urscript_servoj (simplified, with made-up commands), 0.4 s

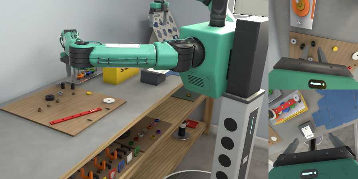R joints 121 34 -91 105 -60 99 -107, 488 -110 1185, 0 0 -100, 0 -100 0, 110. L joints 92 55 -93 86 92 -89 -45, 648 390 946, 0 -1 -100, -97 -24 0, 33. Torso joints 592. Base. Camera -630 1278 1496, 63 -68 -38, -72 -69 3
right: servoj([2.1200, 0.5912, -1.5925, 1.8383, -1.0538, 1.7193, -1.8593])
right: rq_move(0)
left: servoj([1.6124, 0.9562, -1.6192, 1.5026, 1.5980, -1.5485, -0.7828])
left: rq_move(179)
set_torso([0.592])
set_base([0.000, 0.000, 0.0000])

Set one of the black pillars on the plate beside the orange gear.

right: servoj([2.1204, 0.5915, -1.5924, 1.8392, -1.0536, 1.7195, -1.8584])
left: servoj([1.5880, 0.9649, -1.6224, 1.5043, 1.5855, -1.5283, -0.7895])
set_base([0.000, 0.000, 0.0001])
